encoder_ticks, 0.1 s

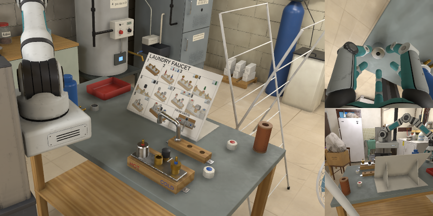R joints -72 51 79 0 50 168, 252 607 933, 0 0 -100, -10 -100 0, 63, tips 0 -40 146, 38 -12 146, 23 32 146, -24 32 146, -38 -12 146. Torso joints 756. Base. Camera -242 -914 1609, 58 68 -45, 78 -62 6
1226,2625,2950,2052,2615,3956,63,0,-40,146,38,-12,146,23,32,146,-24,32,146,-38,-12,146,756,0,0,2048

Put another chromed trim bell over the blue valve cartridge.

1225,2645,2943,2051,2601,3957,64,0,-39,147,37,-12,146,23,33,146,-23,32,146,-38,-12,146,756,0,0,2048
